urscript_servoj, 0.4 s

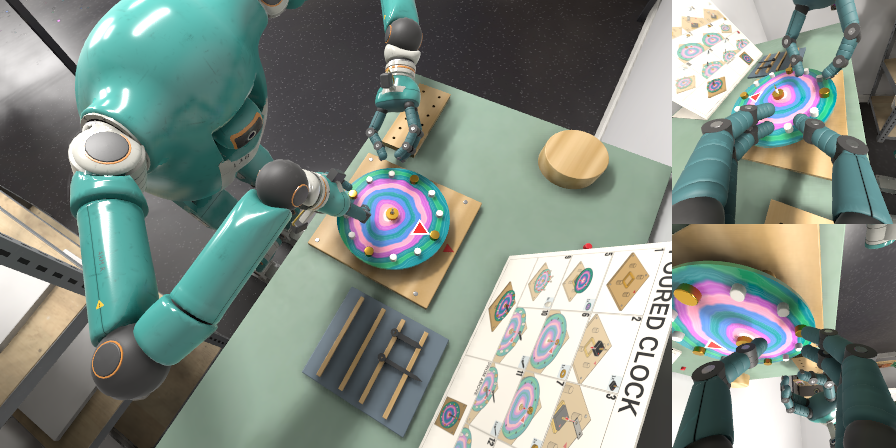R joints 95 70 -53 130 -90 68 102, 433 -58 931, 18 48 -86, -94 34 0, 37, tips 0 -27 146, 12 27 147, -12 27 147. L joints 54 74 -29 129 -83 30 -131, 459 65 940, 30 -89 -36, -93 -18 -33, 20, tips 0 19 145, 12 -18 147, -12 -18 147. Torso joints 387. Base. Camera 625 -363 1594, -27 33 -90, 89 45 -10
servoj([1.6522, 1.2194, -0.9170, 2.2640, -1.5764, 1.1940, 1.7885]) # right
rq_move(180) # right
set_thumb([0.000, -0.027, 0.146]) # right
set_index([0.012, 0.027, 0.147]) # right
set_middle([-0.012, 0.027, 0.147]) # right
servoj([0.9468, 1.2997, -0.5142, 2.2578, -1.4456, 0.5173, -2.2937]) # left
rq_move(215) # left
set_thumb([0.000, 0.019, 0.145]) # left
set_index([0.012, -0.018, 0.147]) # left
set_middle([-0.012, -0.018, 0.147]) # left
set_torso([0.387])
set_base([0.000, 0.000, 0.0000])

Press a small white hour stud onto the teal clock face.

servoj([1.7885, 1.0692, -0.9749, 2.1418, -1.5409, 1.3707, 1.3926]) # right
rq_move(231) # right
set_thumb([0.000, -0.016, 0.144]) # right
set_index([0.012, 0.019, 0.146]) # right
set_middle([-0.012, 0.019, 0.145]) # right
servoj([1.1044, 1.5332, -0.5144, 2.2935, -1.3069, 0.7935, -1.7533]) # left
rq_move(214) # left
set_thumb([0.000, 0.020, 0.146]) # left
set_base([0.000, 0.000, -0.0001])
